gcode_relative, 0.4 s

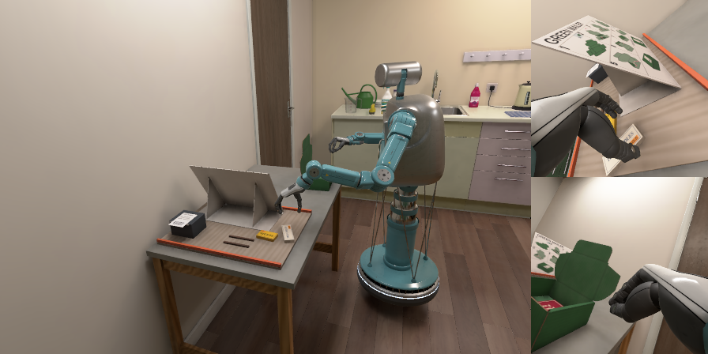R 441 -241 137, 47 61 -64, 72 16 68, 0, tips 13 40 123, 22 48 125, 4 50 125. L 530 561 102, 1 1 -100, -97 -24 -1, 66, tips 15 -6 125, 21 -87 126, 4 -88 125. Base. Camera 205 1804 771, 30 -88 -37, -95 -31 -6

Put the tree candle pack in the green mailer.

T1 G91 G1 X0.0 Y0.0 Z0.0 A0.0 B0.0 C0.0 S0.3
T2 G91 G1 X5.7 Y31.9 Z-0.1 A-0.6 B0.5 C5.7 S66.4
